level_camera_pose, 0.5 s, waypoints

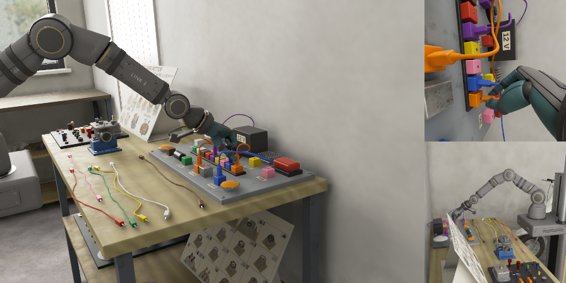R 42 318 1001, 48 83 -29, 59 -6 80, 0, tips 11 30 104, 13 47 106, 6 37 53. Base. Camera 378, -2 26 96, 100 6 0
R511579500548583471559494580000t500500500i500500500m500500500 B500500500

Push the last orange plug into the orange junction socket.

R510583499547583471559495580000t505526488i506471484m500500501
